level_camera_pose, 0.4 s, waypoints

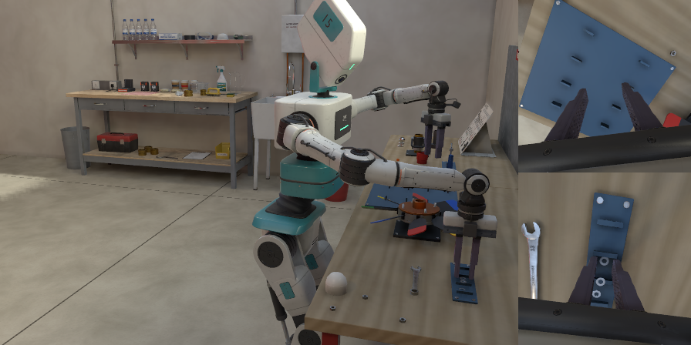R 553 631 1278, 0 100 0, 95 0 -32, 26. L 696 467 2016, 0 100 0, 31 0 -95, 58. Base. Camera 651, 0 26 97, 100 1 0
R638658570500600500595500468026 L674617754500600500531500405058 B500500500

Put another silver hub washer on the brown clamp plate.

R638659570500600500595500469026
